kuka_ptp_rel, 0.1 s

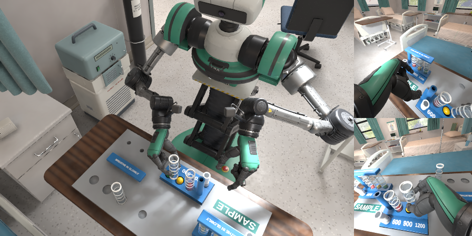R joints 55 20 -47 107 27 -69 86, 567 74 972, 14 71 -69, 98 -19 1, 14, tips 15 25 124, 15 64 125, 6 45 63, -10 43 56, -22 42 51. L joints 62 63 -39 130 40 -94 113, 533 239 1035, 48 -34 -81, -59 -81 0, 36, tips 15 -11 124, 15 -82 126, 7 -43 74, -10 -40 66, -22 -39 60. Torso joints 214. Base. Camera 905 310 1742, -53 -34 -78, -54 84 0

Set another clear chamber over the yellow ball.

R: PTP_REL {A1 -0.04, A2 -0.47, A3 -0.42, A4 -0.24, A5 -0.58, A6 0.07, A7 0.35}
R: GRIP(0.0)
L: PTP_REL {A1 0.06, A2 -0.05, A3 0.00, A4 0.00, A5 0.01, A6 -0.07, A7 -0.01}
L: GRIP(36.4)
